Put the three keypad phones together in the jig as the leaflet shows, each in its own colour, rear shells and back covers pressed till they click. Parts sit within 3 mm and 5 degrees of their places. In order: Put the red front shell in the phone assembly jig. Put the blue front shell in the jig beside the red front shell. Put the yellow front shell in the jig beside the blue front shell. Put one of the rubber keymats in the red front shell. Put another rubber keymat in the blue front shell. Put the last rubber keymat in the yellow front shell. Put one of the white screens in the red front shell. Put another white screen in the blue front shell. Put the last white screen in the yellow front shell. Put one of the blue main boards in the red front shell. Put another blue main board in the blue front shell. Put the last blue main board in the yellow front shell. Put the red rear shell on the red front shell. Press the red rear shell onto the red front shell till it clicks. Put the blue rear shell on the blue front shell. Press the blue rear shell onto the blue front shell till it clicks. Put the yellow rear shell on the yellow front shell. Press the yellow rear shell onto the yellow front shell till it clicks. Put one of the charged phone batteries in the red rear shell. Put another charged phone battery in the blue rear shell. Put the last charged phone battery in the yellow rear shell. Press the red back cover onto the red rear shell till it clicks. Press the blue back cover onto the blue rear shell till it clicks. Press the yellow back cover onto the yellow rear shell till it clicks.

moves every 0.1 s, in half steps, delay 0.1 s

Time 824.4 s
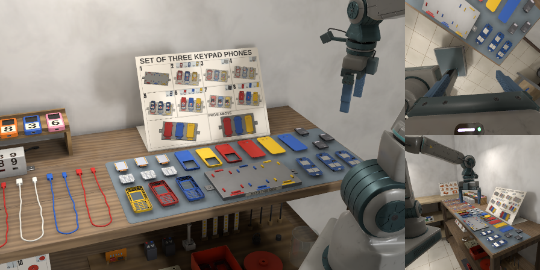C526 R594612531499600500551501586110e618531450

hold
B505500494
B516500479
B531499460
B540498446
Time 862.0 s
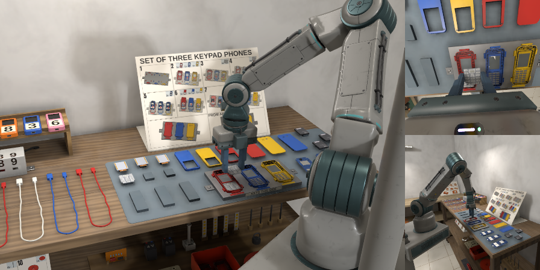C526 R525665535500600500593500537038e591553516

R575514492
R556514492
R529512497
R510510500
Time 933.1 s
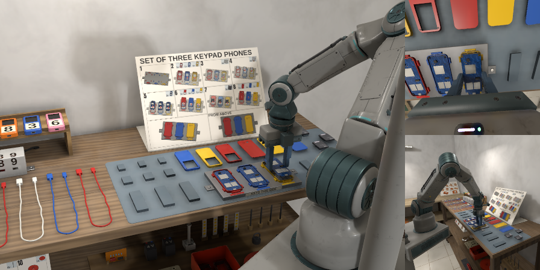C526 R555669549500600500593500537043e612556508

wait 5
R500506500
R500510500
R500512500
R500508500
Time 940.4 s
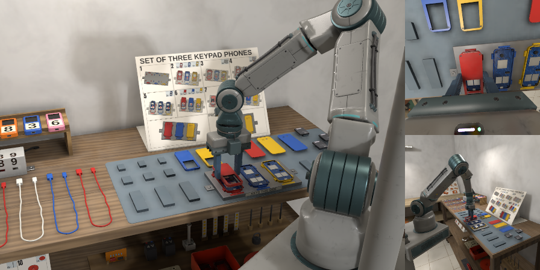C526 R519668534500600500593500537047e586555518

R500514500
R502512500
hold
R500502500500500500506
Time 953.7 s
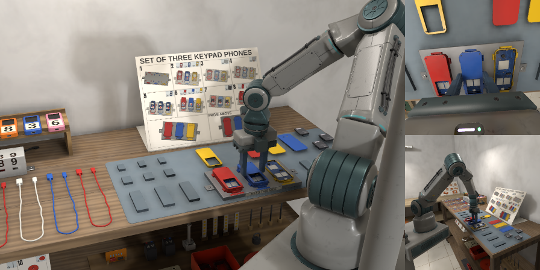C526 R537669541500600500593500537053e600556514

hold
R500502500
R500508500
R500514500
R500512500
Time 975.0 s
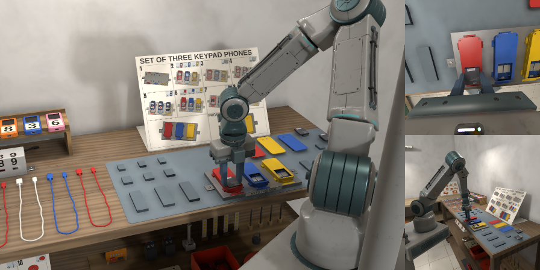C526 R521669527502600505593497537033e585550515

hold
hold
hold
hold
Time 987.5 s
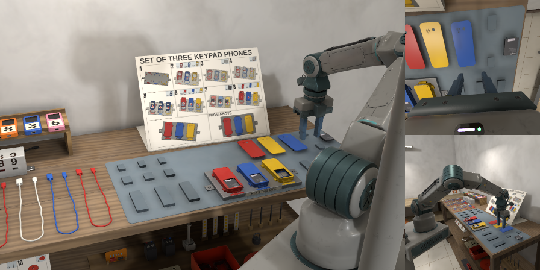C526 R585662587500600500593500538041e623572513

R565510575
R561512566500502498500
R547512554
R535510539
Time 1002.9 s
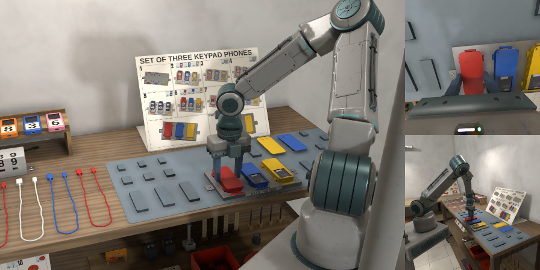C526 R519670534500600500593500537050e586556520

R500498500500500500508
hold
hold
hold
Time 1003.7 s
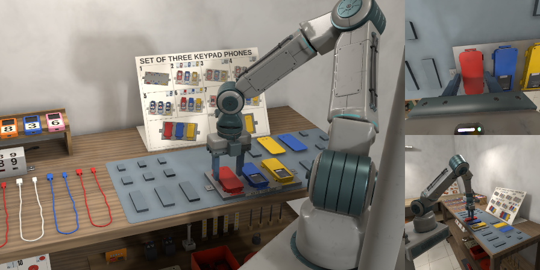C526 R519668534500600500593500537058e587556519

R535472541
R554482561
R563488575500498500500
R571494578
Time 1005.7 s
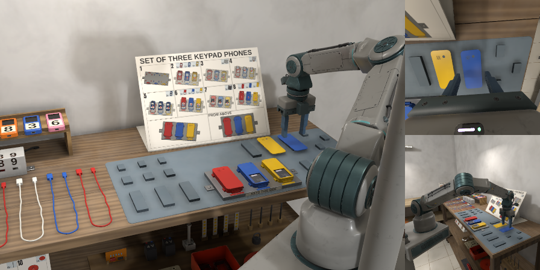C526 R574667598500600500592500539058e614580525

hold
R500500500
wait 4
R500516500
R498532500
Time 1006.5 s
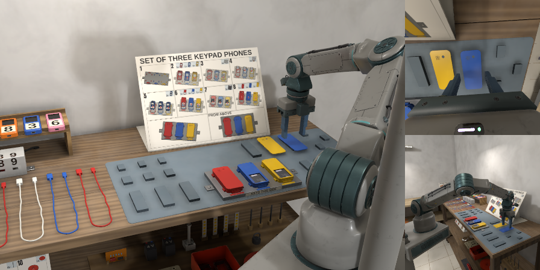C526 R574668598500600500592500540058e614581525

R498536500
R498524500
R500510500
R500504500
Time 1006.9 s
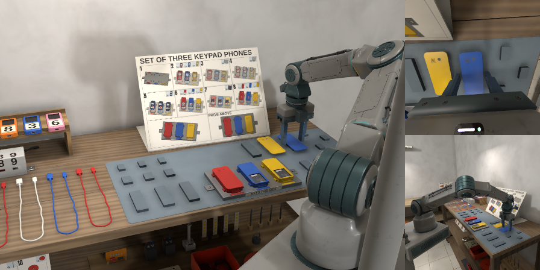C526 R573674598500600500592500540058e614584526

hold
R500500500500498500488
hold
hold
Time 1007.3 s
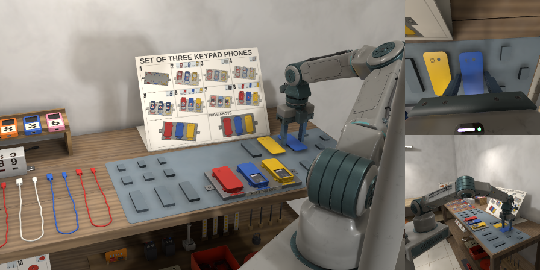C526 R573674598500600500591500540055e614584526

hold
hold
R500500500500500500495
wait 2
R500484500
R497468495
R486454479
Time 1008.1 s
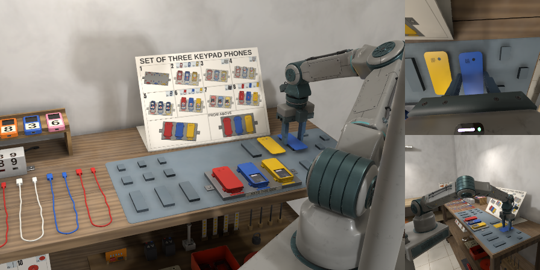C526 R573672598500600500591500541050e614584526

R471454458500502500500
R456462433
R443472414500502500500
R437484403500502500500
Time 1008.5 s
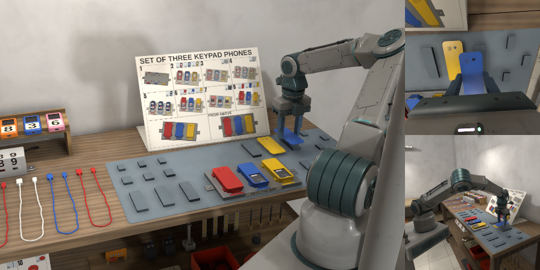C526 R567664589500600500592500540050e614575522

R435490402
R435496402
R435498402498502500500
R435502402
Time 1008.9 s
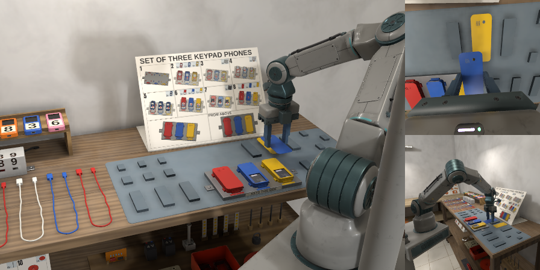C526 R554662569500600500592500539050e612565515

R435506404500502502500
R438510409500502502500
R444512418
R455514435
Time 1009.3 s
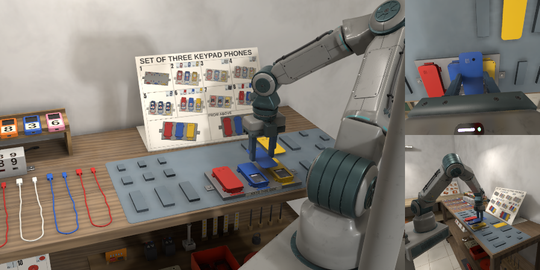C526 R543663552500600501593500538050e606557512

R468514453
R484512475
R494510491
hold
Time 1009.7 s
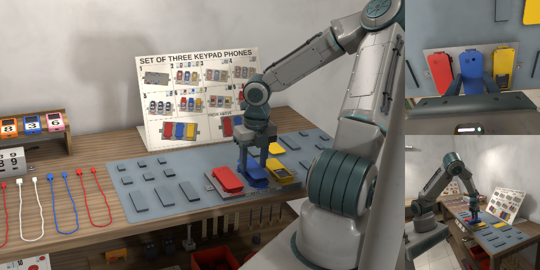C526 R537666542500600500593500537050e601555513

hold
hold
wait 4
R500508500500502500500
R500514500
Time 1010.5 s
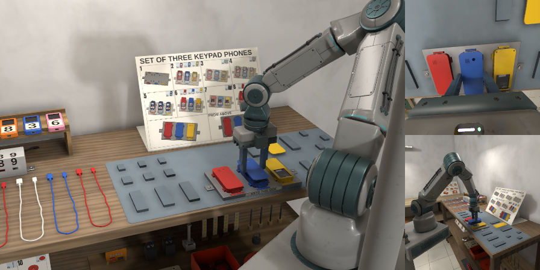C526 R537667541500600500593500538050e601555513

R500516500
R500512500
R500510500
R500510500
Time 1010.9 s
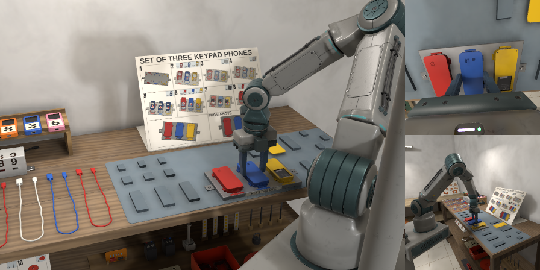C526 R537669542500600500593500537050e600556515

R500512500
R500516500
R500520500
R500522500
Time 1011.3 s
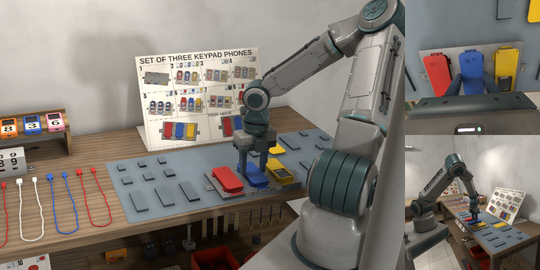C526 R537670542500600500593500537050e600556515

R500522498
hold
hold
R500508498
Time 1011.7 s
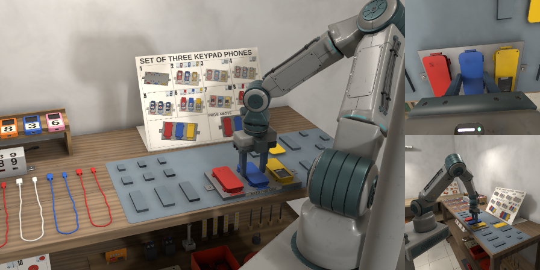C526 R537670542500600501593500537050e600556515

R500500498
R500498498
R500498498498500500510
R500498500500500500508
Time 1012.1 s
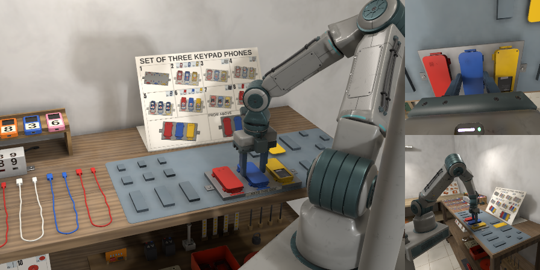C526 R537670541500600500593500537050e600556515

hold
hold
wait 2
R500484500
R501470504
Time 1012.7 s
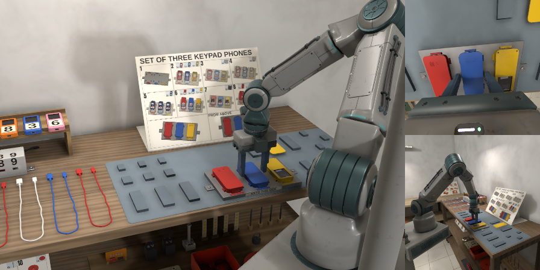C526 R537670541500600500593500537058e600556515

R510464524
R519470550
R530480579
R537488595
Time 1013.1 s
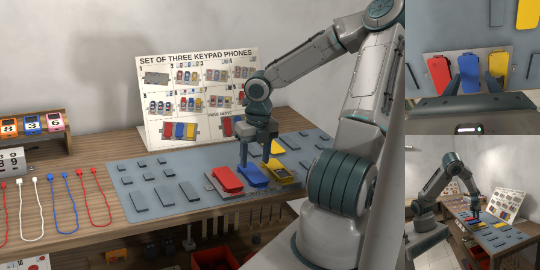C526 R538664546500600500593500537058e603555512

R540496601
R540502603
R540506603
R540510603
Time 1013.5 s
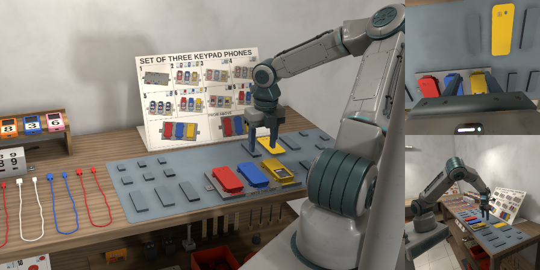C526 R546662566500600500593500537058e607562517

R537512596
R535516586
R526516568
R519516550500500498500
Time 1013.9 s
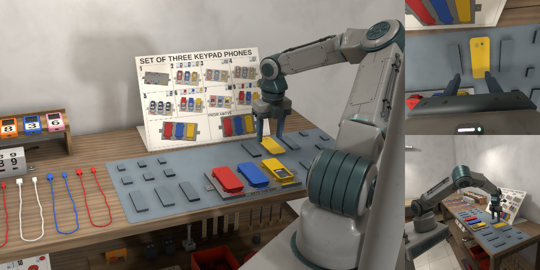C526 R552664583500600500593500537058e607572524

R509514526
R502510511
R500506500
hold
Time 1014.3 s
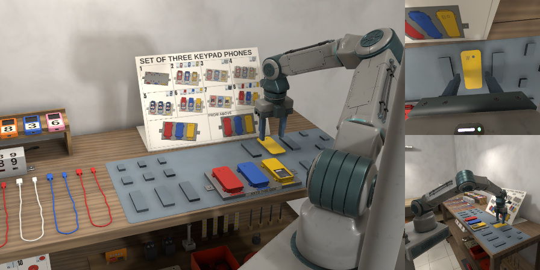C526 R555667592500600500593500537058e606577527

hold
hold
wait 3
R500516500
R500532500
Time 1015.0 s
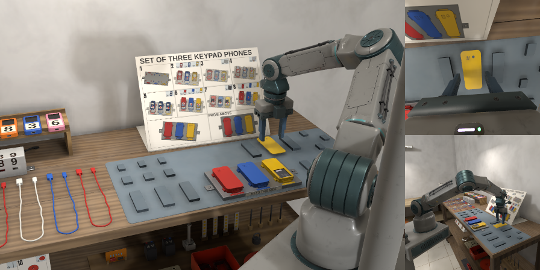C526 R555668592500600500593500537058e606577527

R498536500
R498524500
hold
R500504500
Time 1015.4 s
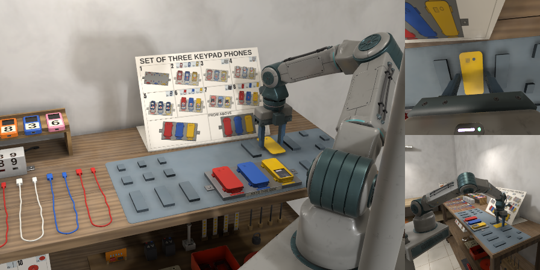C526 R555674592500600500593500537058e606580529

hold
R500500500500500500488
hold
hold
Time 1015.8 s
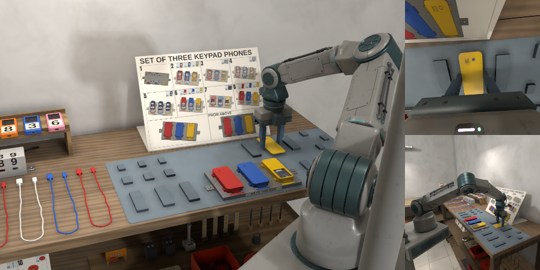C526 R555674592500600500593500537049e606580529

hold
R500500500500500500495
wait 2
R500484500
R501468496
R501454476
R499454451
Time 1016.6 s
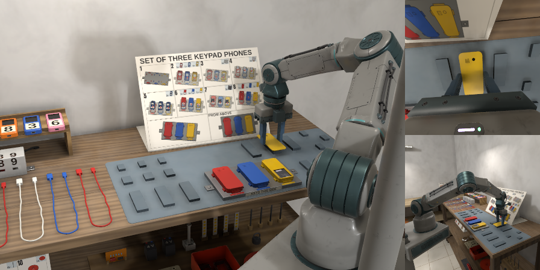C526 R555670592500600500593500537049e606579528

R499462420
R497474400
R497488385
R495496385
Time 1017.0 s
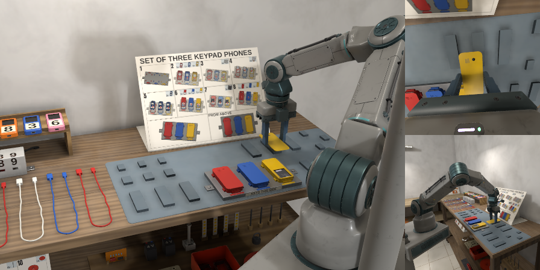C526 R555663575501600501593499537049e610568519

R496504391498500502500
R496510402
R498514422
R499514443
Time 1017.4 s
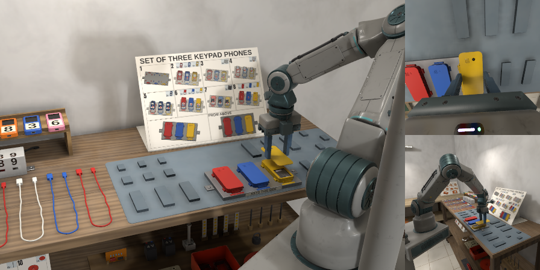C526 R555664554500600500593500537049e613558509

R498512469
R498510489500500500500
R500506500
hold
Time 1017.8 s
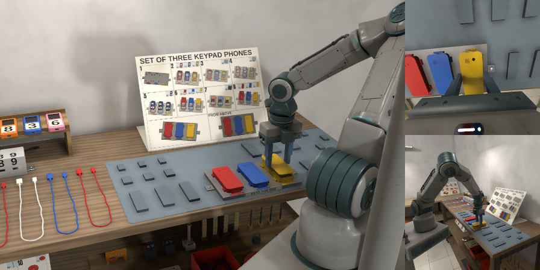C526 R555666549500600500593500537049e613556507

R500500500
hold
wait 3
R500508500
R500514500
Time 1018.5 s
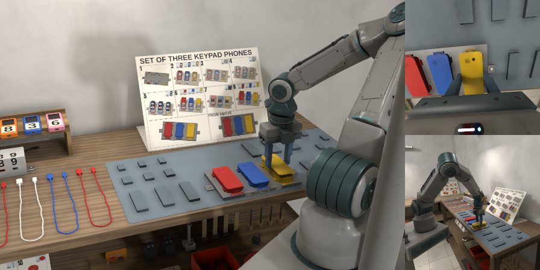C526 R555667549500600500593500537049e613556507

R500516500
R500512500
R500510500
R500508500
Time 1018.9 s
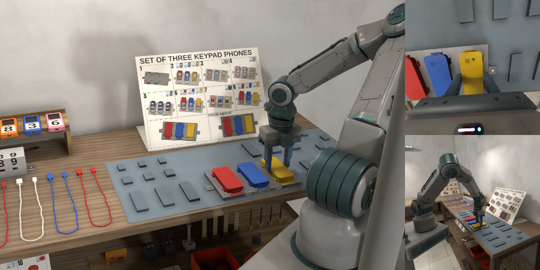C526 R555669549500600500593500537049e613558509

R500512500
R500516500
R500518500
R500520500
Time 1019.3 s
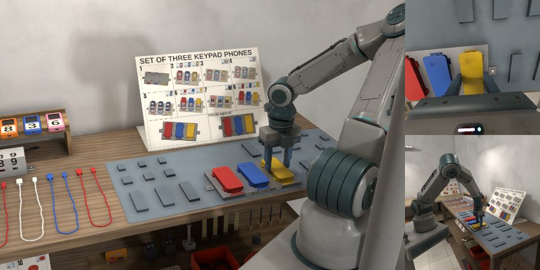C526 R555670549500600500593499537050e612558509

hold
hold
R500508498
R500498498
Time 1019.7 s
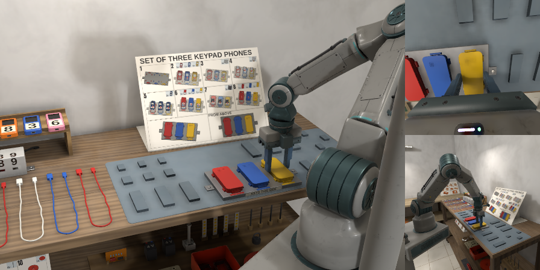C526 R555670549500600500593500537050e612558509

hold
R500498498500500500510
R500498500500500500508
hold
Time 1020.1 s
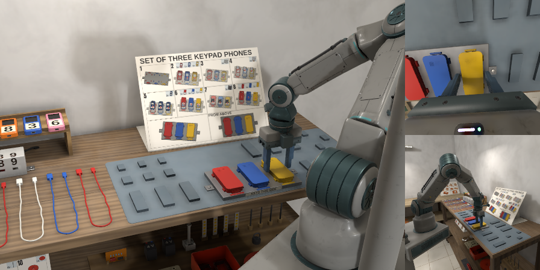C526 R555670549500600500593500537060e613558509

hold
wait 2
R500484500
R500464500500500500533
R501436494
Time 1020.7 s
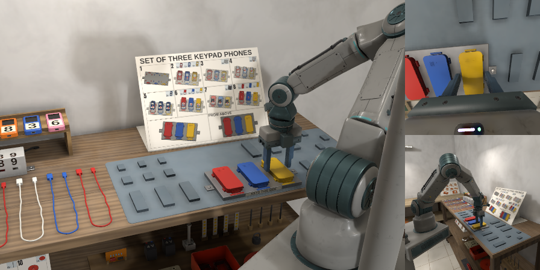C526 R555669549500600500593500537058e613557508

R505418487
R512410470
R517412452
R525418433
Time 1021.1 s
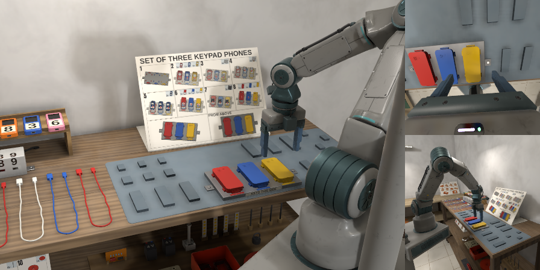C526 R556654546500600500593500537091e614549498

R529426424e522460392
R528444426
R524466439
R513486464
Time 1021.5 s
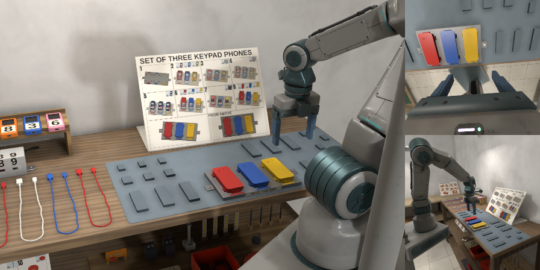C526 R561639532500600501593499537091e617541477

R505496485
hold
hold
hold
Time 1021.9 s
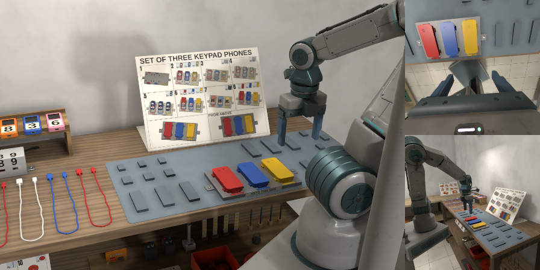C526 R563637528500600500593500537091e619540471

hold
hold
hold
hold
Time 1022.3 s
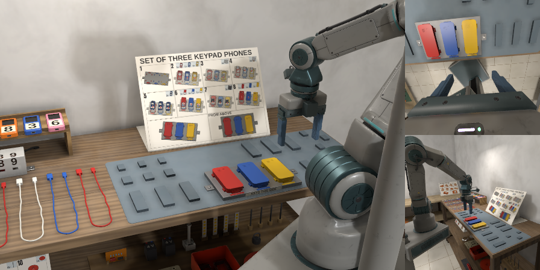C526 R563637528500600500593500537091e619540471

hold
hold
hold
hold
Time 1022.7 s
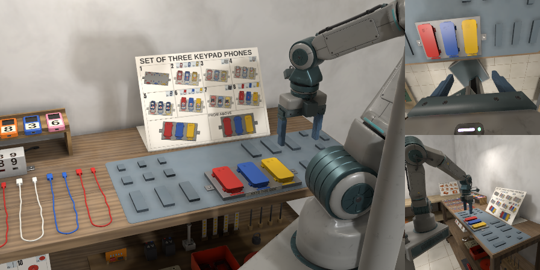C526 R563637528500600500593500537091e619540472

done
